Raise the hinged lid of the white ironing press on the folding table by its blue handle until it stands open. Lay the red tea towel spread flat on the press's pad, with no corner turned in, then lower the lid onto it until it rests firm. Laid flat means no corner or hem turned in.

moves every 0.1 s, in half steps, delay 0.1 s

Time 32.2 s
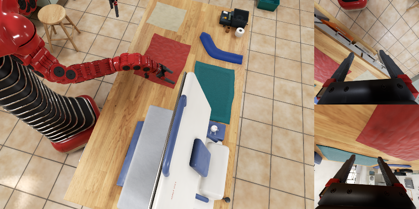C565 R536791436570571508489500599070e438750427 L436764550500600500451500587080e388694541

hold
hold
hold
R499506497
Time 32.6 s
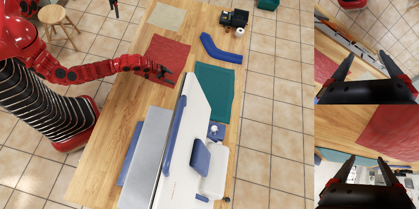C565 R536793436570571508489500599070e439752427 L436765550500600500451500587080e388696541

R499518497
R499538497
R501552498
R500558500
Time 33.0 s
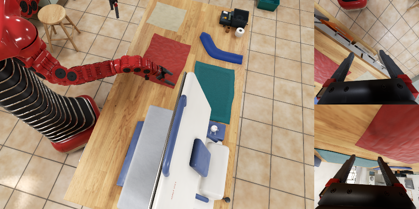C565 R537797436570571508489500599070e439754426 L437765550500600500451500587080e388696541

R501552498
R499536497
R497522498
R496510499
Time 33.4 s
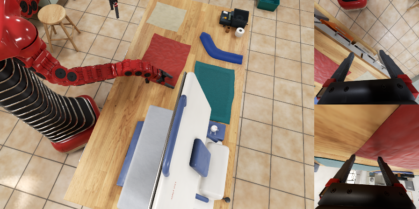C565 R537805436570571508489500599070e439758424 L437765550500600500451500587080e388696541

hold
R497508501
R497508501499500502490
R497508501499500502490
R497508501501500503490
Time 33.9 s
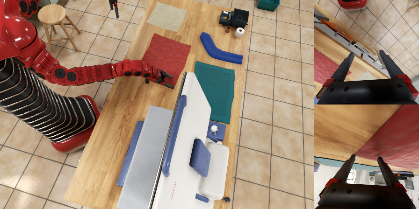C565 R537805436571570508489500599070e439759424 L436765550500600500451500587080e388696541

R498508499501500503490
R497508498501500503490
R497508498499500502490
R497508501499500502490
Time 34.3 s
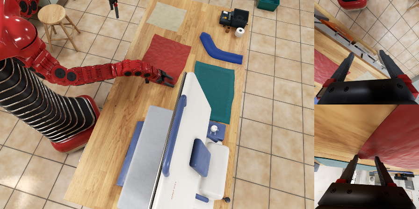C565 R537805436571570508489500599051e439759424 L436765550500600500451500587080e388696541

R497508501501500503490
R498508499501500503490
R497508498501500503490
R497508498499500502490
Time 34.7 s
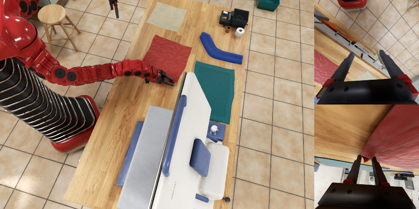C565 R537805436571570507489500599031e439759424 L436765550500600500451500587080e388696541

R497508501499500502490
R497508501501500503490
R497508501501500503491
R497508501501500503494
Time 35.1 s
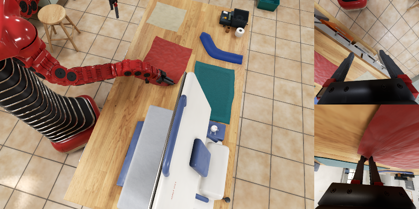C565 R537805436571570507490501599012e439759425 L436765550500600500451500587080e388696541

R497508501501500503495
hold
hold
hold
hold
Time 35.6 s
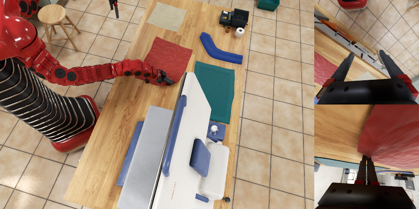C565 R537805436571570507490500599003e439759425 L436765550500600500451500587080e388696541

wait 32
R490498489
R484488477
R471466457
R462444442
R452432430
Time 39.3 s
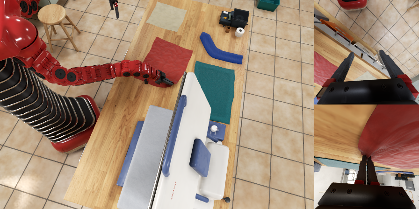C565 R535804433570571507490500599003e437759425 L437765550500600500451500587080e388696541

R449432424 L496496499
R451430422
R449434421498502503500e487470494
R447436420
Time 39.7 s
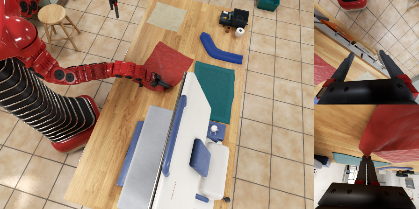C565 R527792421571570508489500599003e431757425 L436765550500600500451500587080e388696541

R447436417498504506500
R446436422
R443436422499504504500
R442434424499504504500
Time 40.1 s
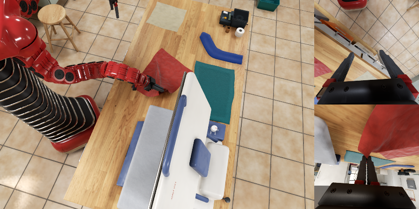C565 R518782407569572506491500600003e430752423 L436765550500600500451500587080e388696541

R441434426499506504500e505458482
R441434426e503448485
R446438426501506503500e504440486
R462450423501508503500e509450472
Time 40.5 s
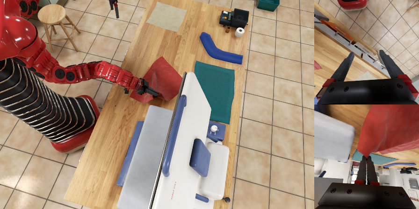C565 R508771395568573504494500600003e430746420 L437765550500600500451500587080e388696541

R485460416499512502500
R515476407500516500500
R536486404499520497500
R550496401499522497500
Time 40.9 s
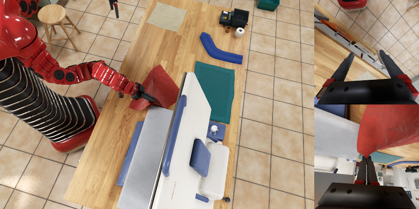C565 R505765381568574500500500600003e432739413 L436765550500600500451500587080e388696541

R555498402501522496500
R555502402501522496500
R556500400499522494500
R554500399499522494500
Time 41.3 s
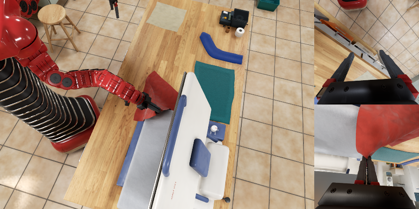C565 R514765364568573491512500599003e436739399 L437765550500600500451500587080e388696541

R550502399499522494500
R539510397499522494500
R527516393499522494500
R518524392500522493500
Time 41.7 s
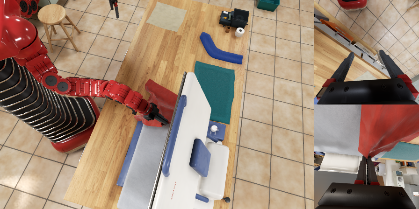C565 R523766347567572482525501597003e439738383 L437765550500600500451500587080e388696541

R513522389500524493500
R512528391500524493500
R510526390499524494500
R509524388497524493500
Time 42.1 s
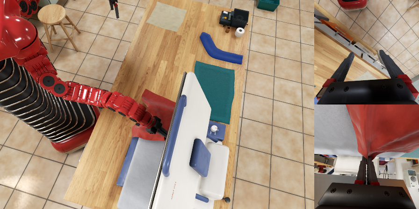C565 R526771328566570473538500593003e439739369 L437765549500600500451500587080e388696541

R505528391499522494500
R500524390497522493500
R494522389496524492500
R486520390496524492500e505474448
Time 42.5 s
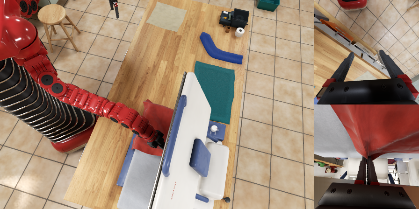C565 R528777307563568462552500586003e440735354 L437765549500600500451500587080e388696541

R480522396496524492500e506470454
R479520415497518493500
R485518440496514495540
R490510467498508496540
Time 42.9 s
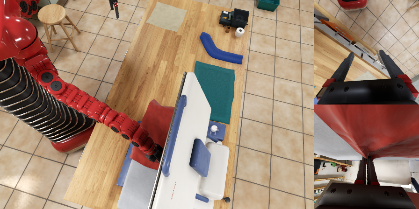C565 R525781291560565453561500579003e440731348 L437765549500600500451500587080e388696541

R495502490498504499540
R496498499500502500539
hold
hold
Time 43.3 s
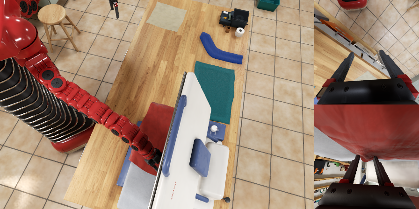C565 R524782287559564451564500577050e442728346 L437765549500600500451500587080e388696541

R497494501
R496488502
R495480504
R488466507
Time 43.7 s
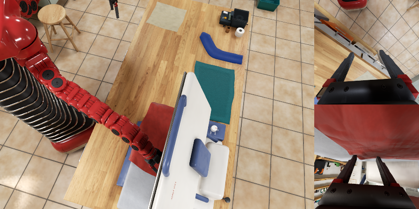C565 R524782287559564451564500577060e442728347 L437765549500600500451500587080e388696541

R478460512500498500470
R460454517501498503500e466528511
R441454524504500505500
R423460531507500507500
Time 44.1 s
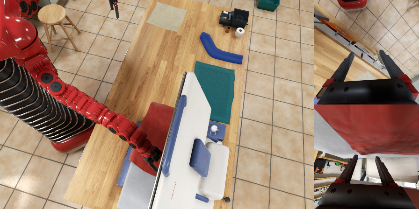C565 R522776288559564451564500577047e438733348 L437765549500600500451500587080e388696541

R412466533509500508500
R420474527506500509500
R441486521506500509500
R466492511
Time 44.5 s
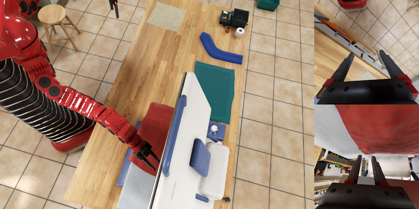C565 R508770294557568454564500577030e432739354 L436765550500600500451500587080e388696541

hold
hold
R497498501500500500500
hold
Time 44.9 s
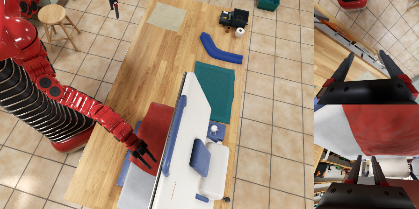C565 R504769295555570455564500577030e431739356 L437765549500600500451500587080e388696541

R496500502500502500500
R492510512500508500500
R489528521500514500500
R485550533500520500500
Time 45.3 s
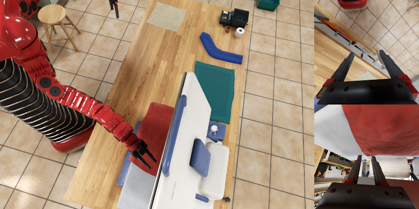C565 R504770295554570454565500576030e432740357 L436765549500600500451500587080e388696541

R484564532500522500500
R486562525502518501500
R492544509
R502522494500500500500
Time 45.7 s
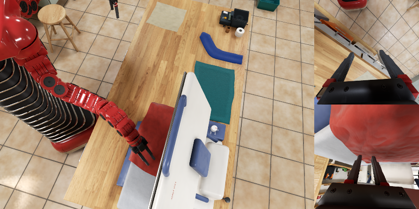C565 R502780300549571448573500568030e433748366 L437765550500600500451500587080e388696541

R509508482498494499500
R518500462497486498500
R529500445496482495500
R535500428494478494500
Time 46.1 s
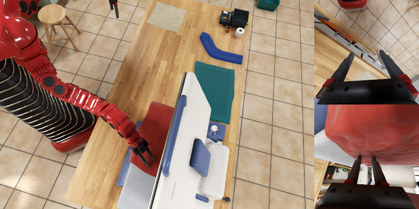C565 R504783298550570449572500570030e433749363 L436765550500600500451500587080e388696541

R538500424496478492500e480446396
R533500428494478494500e486438397
R528502435496480495500e492432411
R523502446498480496500e503432426
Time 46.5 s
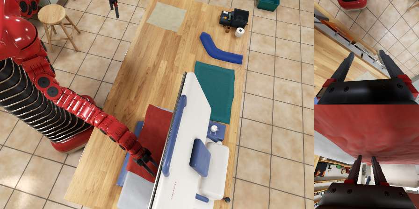C565 R511783286558567453563500578030e430741347 L436765550500600500451500587080e388696541

R517502456498486496500e513434439
R507496467499492497500e511442462
R501486479e506456480 L498498499
R490470493e491482492
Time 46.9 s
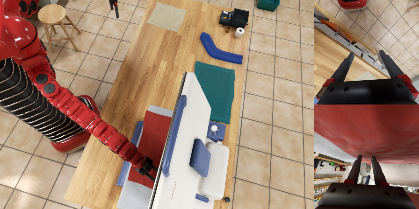C565 R514783279564564457555500583030e431731337 L437765550500600500451500587080e388696541

R482448510e477506506
R473436516e471520515 L494498501
R471444519e477524521
R477458513e486514515
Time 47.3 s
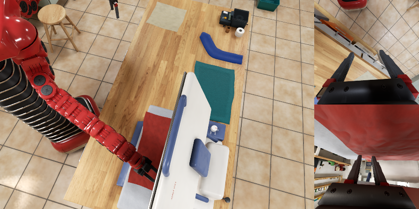C565 R512777279564565458555500584030e428730337 L436765549500600500451500587080e388696541

L500498500
R493492503
L497498501
hold
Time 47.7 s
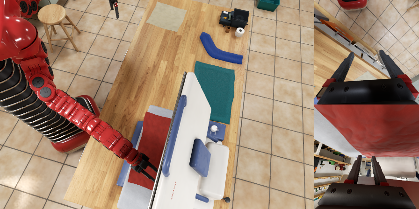C565 R510772280564565458555500584030e426732339 L437765549500600500451500587080e388697541

hold
R496494499
R496492499 L497498501
R491474503501500498500
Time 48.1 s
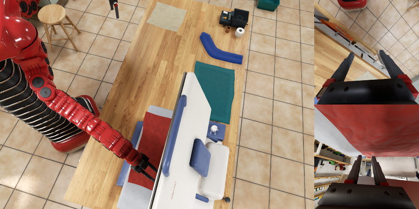C565 R510772280564564458555500584030e426732338 L436765550500600500451500587080e388697541

R486450510503502495530
R484426518509506489500
R482416527518510483500
R485406531527512477500
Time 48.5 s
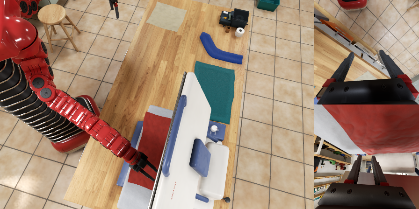C565 R508765281565564458556497583031e425732340 L437765549500600500451500587080e388697541

R486402532530514472500
R485406533533516471500
R487404534533516471500
R487404534533516471500
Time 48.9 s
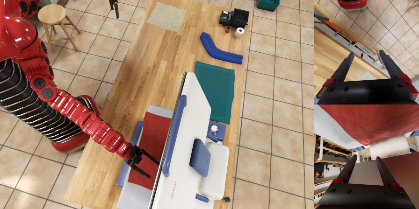C565 R506748287571559463561473574060e423729342 L437765549500600500451500587080e388697541

R489406536533516471500
R487404534532516469500
R487406534534516470500
R485404533533516471500
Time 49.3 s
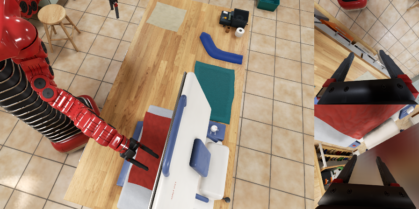C565 R504734292577554466561452563060e423726343 L437765549500600500451500587080e388697541

R486404532533516471500
R485404533533516471500e495464516
R485402531531516470500
R485402531531516470500
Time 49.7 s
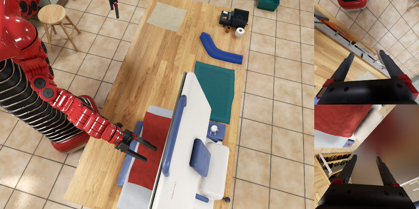C565 R502716298583545467556429543060e421720346 L437765549500600500451500587080e388697541

R485402531531516470500
R489400528530516472500
R496396528530514472500
R508390524526514474500
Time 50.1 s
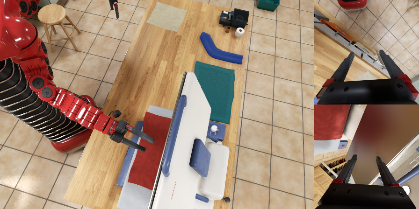C565 R500702302586538467547416526060e421715347 L437765549500600500451500587080e388697541

R517386521525514476500
R530380517524512478500
R539376514521510478500
R548384510519510482500
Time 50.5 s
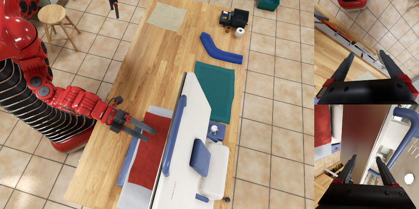C565 R503683306588531465536407509060e422704346 L437765549500600500451500587080e388697541

R552394505516510482500e505402484 Le503500499
R558418500513508484500
R561446490510504488500
R567474482505502492500e547464505
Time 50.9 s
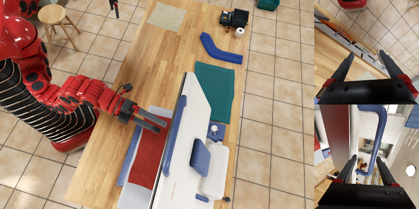C565 R512665307589526462527404497060e422686343 L437765549500600500451500587080e388697541

R570492474e557480508 Le504502498
R560508477e554490512 L497498501
R544510481e537492510
R519504489
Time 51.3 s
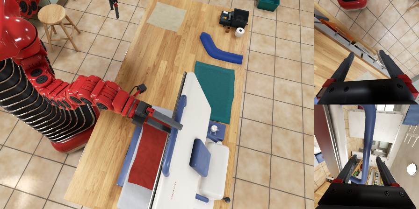C565 R524663303590524463524403493060e430680343 L437765549500600500451500587080e388697541

R505500496
hold
L497498501
hold
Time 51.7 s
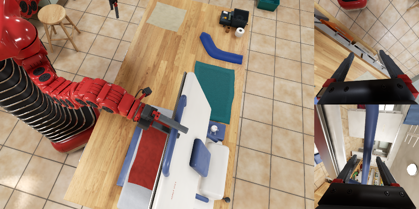C565 R527664301590524462523403494060e432680343 L436765550500600500451500587080e388697541

R497496501500500500494
hold
hold
hold
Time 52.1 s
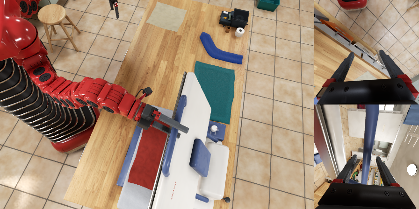C565 R528664302590524462523403494060e432679344 L437765549500600500451500587080e388697541

R496496502500500500494
hold
R497496501500500500494
R496496499
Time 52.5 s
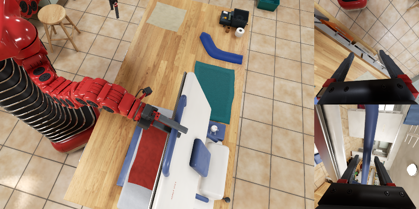C565 R528664302589524462524403494048e432679344 L437765549500600500451500587080e388697541

R496496499500500500494
hold
R496496502500500500494
hold
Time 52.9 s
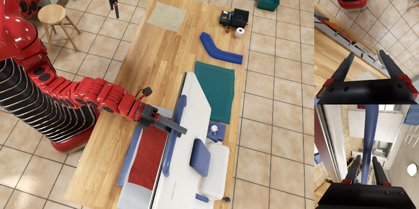C565 R528664301589524462524403494036e432679344 L437765549500600500451500587080e388697541

R496496502499500497494
hold
R496496499500500500494
R496496499500500500500
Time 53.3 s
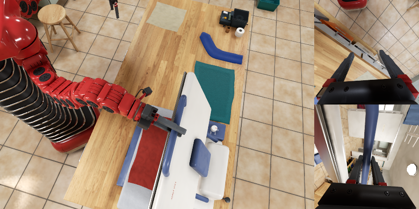C565 R528664302590523462523403494024e432680344 L437765549500600500451500587080e388697541

R496494499500500500494
hold
R493496503
R480506506501500503500
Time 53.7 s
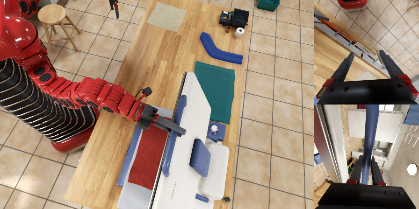C565 R528664302590524463523403493022e432680343 L437765549500600500451500587080e388697541

R459520511502500508500
R427544519503500514500
R403564525505500522500
R393580528505500525500
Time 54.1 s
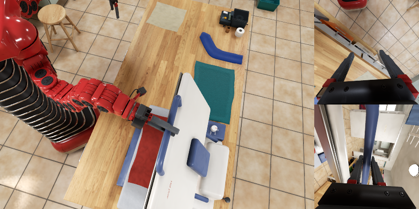C565 R520668304589528463527404492022e431685343 L437765549500600500451500587080e388697541

R393588528507500526500
R399594527505502525500
R407596525505502525500
R429578518505500522500
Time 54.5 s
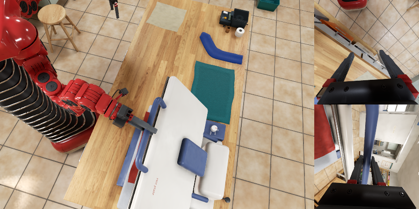C565 R503683308585539464538408489022e427699345 L437765549500600500451500587080e388697541

R451556513503500517500
R471536507504500512500
R478530505502500508500e502516518
R481530504502500508500e505510532
